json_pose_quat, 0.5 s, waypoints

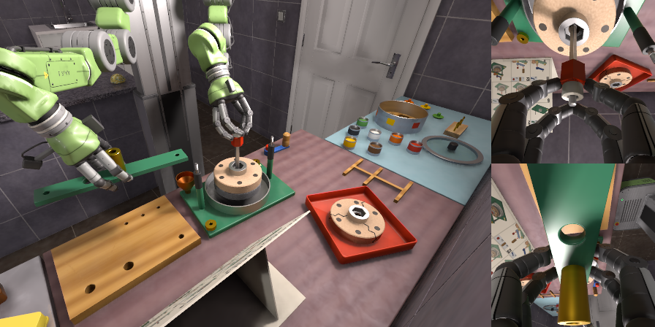R 559 -425 241, 4 39 -92, -99 10 0, 26, tips 18 -22 145, 18 20 145, -18 27 146, -18 -26 146. L 591 -106 248, 59 -3 -81, 6 100 1, 24, tips 18 19 146, 18 -21 146, -18 -5 146, -18 5 145. Base. Camera 1062 -489 590, -61 52 -59, 65 76 1
{"right": {"position": [0.559, -0.425, 0.241], "rotation": [0.147, -0.657, 0.727, 0.136], "gripper": 0.026, "thumb": [0.018, -0.022, 0.145], "index": [0.018, 0.020, 0.145], "middle": [-0.018, 0.027, 0.146], "ring": [-0.018, -0.026, 0.146]}, "left": {"position": [0.591, -0.106, 0.248], "rotation": [0.310, 0.030, 0.950, -0.006], "gripper": 0.024, "thumb": [0.018, 0.019, 0.146], "index": [0.018, -0.021, 0.146], "middle": [-0.018, -0.005, 0.146], "ring": [-0.018, 0.005, 0.145]}, "base": [0.000, 0.000, 0.000]}

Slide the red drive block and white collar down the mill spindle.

{"right": {"position": [0.558, -0.426, 0.245], "rotation": [0.148, -0.656, 0.727, 0.136], "gripper": 0.011, "thumb": [0.018, -0.010, 0.141], "index": [0.019, 0.003, 0.139], "middle": [-0.017, -0.004, 0.133], "ring": [-0.017, 0.005, 0.132]}, "left": {"position": [0.590, -0.105, 0.180], "rotation": [0.311, 0.035, 0.950, -0.009], "gripper": 0.010, "thumb": [0.018, 0.002, 0.140], "index": [0.018, 0.002, 0.137], "middle": [-0.018, 0.017, 0.134], "ring": [-0.018, -0.015, 0.134]}, "base": [0.001, 0.000, 0.000]}
